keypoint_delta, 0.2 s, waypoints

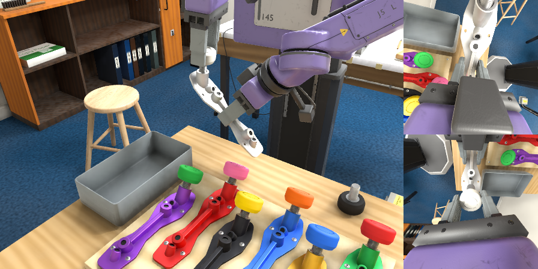R -2 245 677, -8 99 6, -41 2 -91, 47. L 50 360 638, -54 74 40, 59 0 80, 30. Camera 493, -2 54 84, 100 3 0

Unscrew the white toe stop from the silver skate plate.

R500498500530503496471498505 L500499499483501477519501525
